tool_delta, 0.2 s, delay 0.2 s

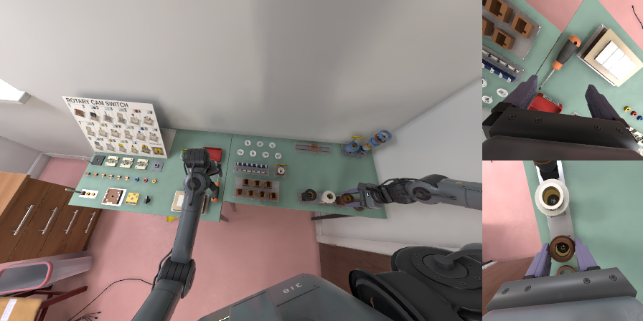R 493 749 124, -31 95 4, 12 0 99, 46. L -143 695 211, 0 100 0, -94 0 -33, 94. Base. Camera 821, 0 92 39, 100 0 0

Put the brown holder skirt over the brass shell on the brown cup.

R500500500500500500511 L500500500 B500500500
